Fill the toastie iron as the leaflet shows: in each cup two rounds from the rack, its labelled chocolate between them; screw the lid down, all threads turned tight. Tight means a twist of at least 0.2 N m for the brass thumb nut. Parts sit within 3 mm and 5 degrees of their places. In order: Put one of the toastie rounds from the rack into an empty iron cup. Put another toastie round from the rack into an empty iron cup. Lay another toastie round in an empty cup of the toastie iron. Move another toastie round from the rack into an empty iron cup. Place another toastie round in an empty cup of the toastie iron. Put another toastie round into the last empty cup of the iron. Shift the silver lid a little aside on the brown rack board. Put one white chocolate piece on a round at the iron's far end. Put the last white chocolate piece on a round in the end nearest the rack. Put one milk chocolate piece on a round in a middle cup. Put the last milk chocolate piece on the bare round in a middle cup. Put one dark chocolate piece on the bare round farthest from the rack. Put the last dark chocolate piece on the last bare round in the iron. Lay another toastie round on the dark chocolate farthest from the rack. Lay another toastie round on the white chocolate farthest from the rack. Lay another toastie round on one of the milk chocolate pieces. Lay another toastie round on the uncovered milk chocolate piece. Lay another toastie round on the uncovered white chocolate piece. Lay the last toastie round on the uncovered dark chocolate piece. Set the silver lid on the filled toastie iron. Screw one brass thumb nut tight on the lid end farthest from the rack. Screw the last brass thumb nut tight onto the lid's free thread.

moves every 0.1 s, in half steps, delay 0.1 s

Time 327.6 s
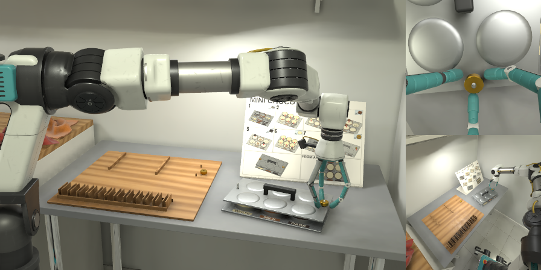C519 R596654546500600500574500567032t500478700i520512700m481511699e544544477

R500494497500364500500
R497496498500364500500
R497496498500364500500
R497496498500364500500
R498496499500364500500
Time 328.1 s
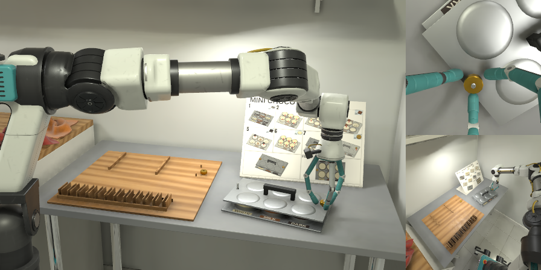C519 R596654546500600500482500598032t500478700i520512700m481511699e544544477

R498498499500364500500
R497498498500364500500
R497496498500364500500
R497496498500364500500
R497496498500364500500
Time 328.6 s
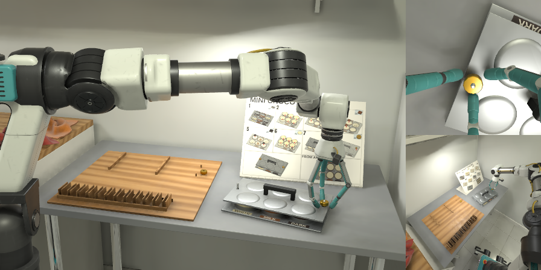C519 R596654546500600500411500545032t500478700i520512700m481511699e544544477

R497496498500364500500
R497496498502364501500t500504500i498498500m502499500
R498496499502364501500t500506500i496497500m504498500
R500496497500372500500t500506500i496497500
R497498498501410498500t500501500i495498500m504498500
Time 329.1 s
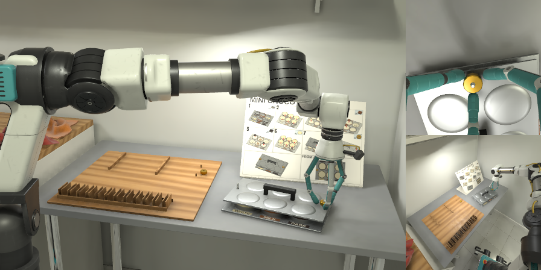C519 R596654546499600500421499439025t500482700i517509700m483510699e544545477

R497496498501452498500i496498500m504498500
Rt500506498i495497498m504498498
R497496498500496500500t500511496i491494496m509496496
Rt500514495i487491494m514493494
R497496498t500513496m514493495
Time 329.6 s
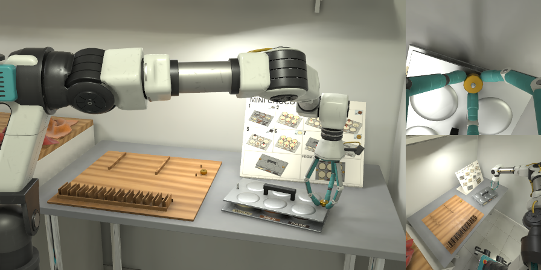C519 R596654546500600500443500418021t500483699i514509699m485508699e544544477

R497496498500508500500
R497496498500546500500t500512497i488491495
R497496498500588500500m513493496
R498496496500620500500
R498496496500632500500
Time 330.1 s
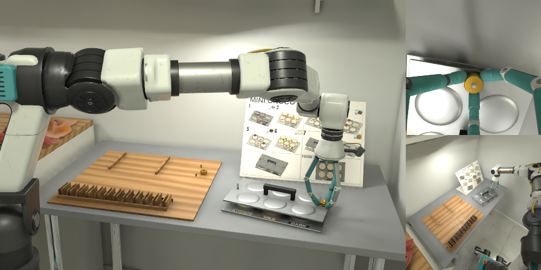C519 R596654547500600500420499441020t500484699i516507699m487509699e544544477

R498496496500636500500i486493495m510491496
R498496496500636500500
R495496496500636500500
R495496496500636500500
R497496498500636500500
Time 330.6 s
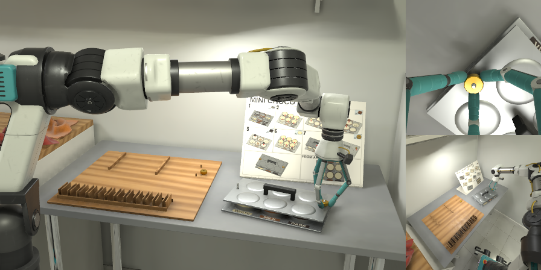C519 R596654546499600500407499537020t500484699i515508699m486509699e544544477

R497494498500636500500
R497494498500636500500
R497496498500636500500
R497496498500636500500
R497494498500636500500
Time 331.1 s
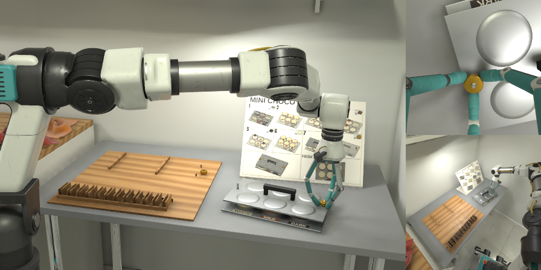C519 R596654546500600500483500599020t500484699i515508699m486509699e544543477

R497494498500636500500
R497494498500636500500
R497496498500636500500
R497496498500636500500
R497496498500636500500e502520504
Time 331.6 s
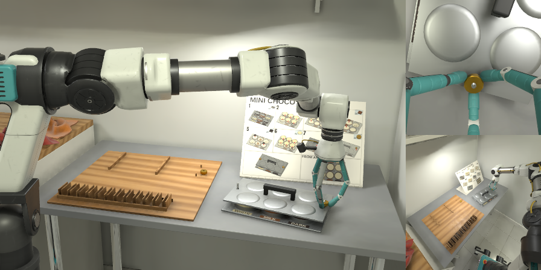C519 R596654546500600500568500574020t500484699i515508699m486509699e544543477

R497494498500638500500
R498494499501638498500m511490495
R498496499500636497500
R497494498498636499500
R497494498500636500500
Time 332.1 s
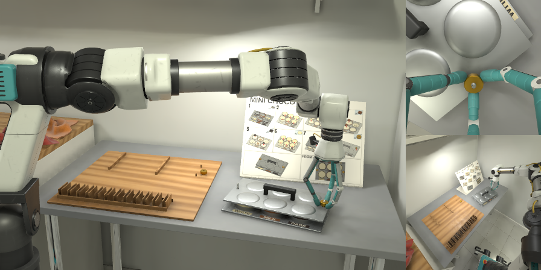C519 R596654546500600500598500480020t500484700i515508699m486508699e544544477

R498494499500636500500
R497494498501636498500
R497494498501636498500
R498494496501628498500t500509497i489494496m508493496
R498494496500592500500t500503499i496498499m503498499
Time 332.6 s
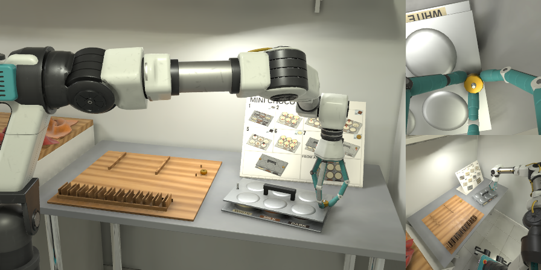C519 R596654546500600500534500406020t500484700i515508699m486508699e544544477

Rt500499500i501500500m499500500
Rt500499500i501501500m499501500
Rt500499500i502501500m498501500
Rt500498500i502502500m498501500
Rt500497500i503502500m497502500
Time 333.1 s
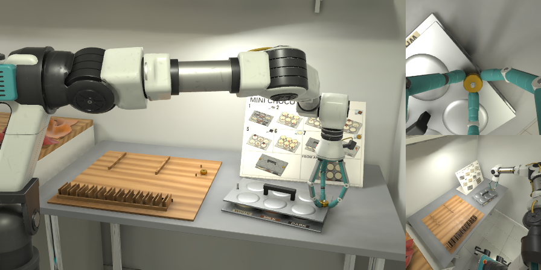C519 R596654546500600500495500400025t500481700i517509699m484510699e544544477

Rt500497500m498501500
hold
Rm499500500
R497498500500494500500i500501500
R497498500500456500500
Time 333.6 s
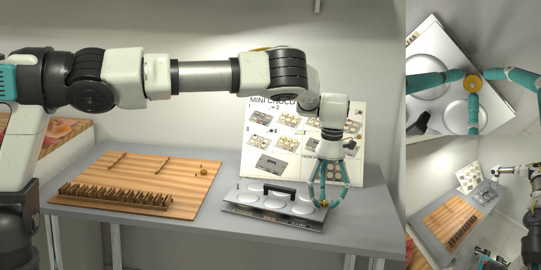C519 R596654546500600500496500400031t500478700i520511699m481511699e544544477

R497496498500412500500
R497496498500380500500
R498496496500368500500
R497496498500364500500
R497496498500364500500
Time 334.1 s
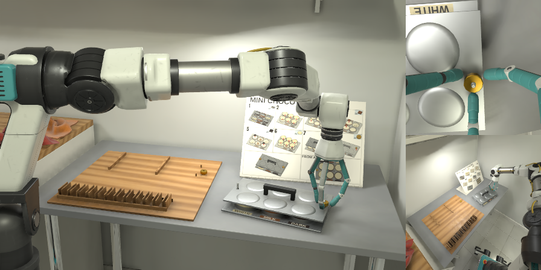C519 R596654546500600499562499421031t500478700i519511699m481511699e544544477

R497496498502364501500
R498496499502364501500
R498496499500364500500
R497496498500364500500
R497496498500364500500
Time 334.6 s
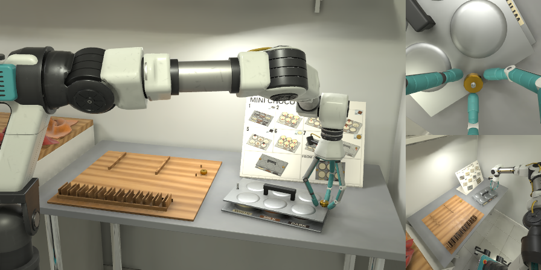C519 R596654546500600500599500512031t500478700i519511699m481511699e544544477

R498496496500364500500
R497496498500364500500
R497496498500364500500
R497496498502364501500
R498496499502364501500
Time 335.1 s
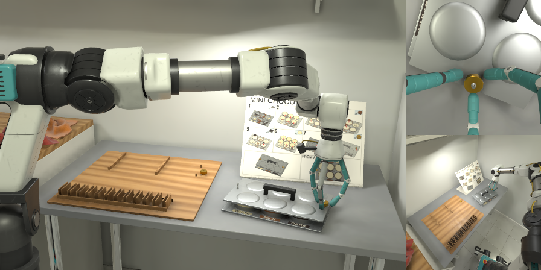C519 R596654546500600500542500591031t500478700i519511699m481511699e544543477

R500498497500364500500
R497498498500364500500
R497496498500364500500
R497496498500364500500
R498496499501364498500
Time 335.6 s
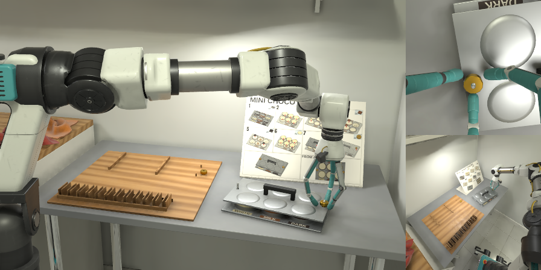C519 R596654546499600500436500577031t500478700i519511699m481511699e544544477

R498496499501364498500
R497496498500364500500
R497496498500364500500
R497498498500364500500
R497496498500364500500t500504499i498499500m502499500
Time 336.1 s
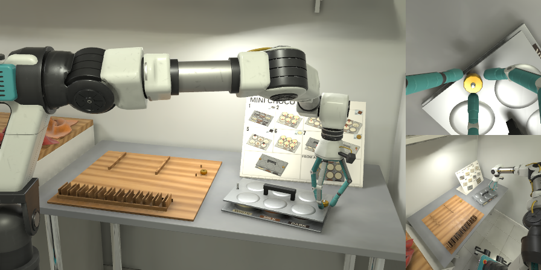C519 R596654546499600500401499485031t500478700i519511699m481511699e544544477

R497496498500364500500t500506499i496498500m504498500
R497496498500372500500
R497498498500410500500t500500501i496498500m504498500
R497498498500452500500t500499500i496497500m504498500
Rt500501500i499499500m501500500
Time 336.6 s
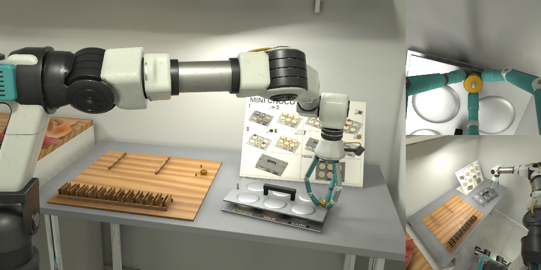C519 R596654546500600499441499419023t500481700i515509700m485509699e544544478

Rt500506498i494496498m506497498
Rt500510497i489493496m511494496
R498496499501508498500t500513495i484490493m516491493
R497496498501546498500t500516494i479487491m521488491
R497496498501588498500t500516494i479487490
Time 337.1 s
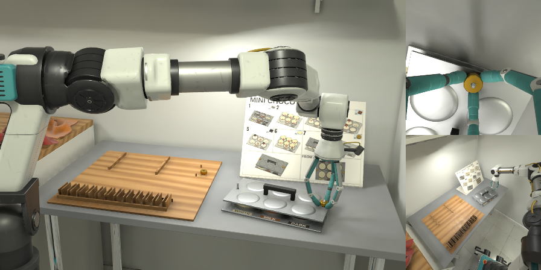C519 R596654546500600499440499420020t500483698i514509699m486508699e544544478

R497494498500620500500t500516495i478488491
R498494499500630500500
R498494499500634500500m520487491
R497494498501634498500
R497494498501636498500
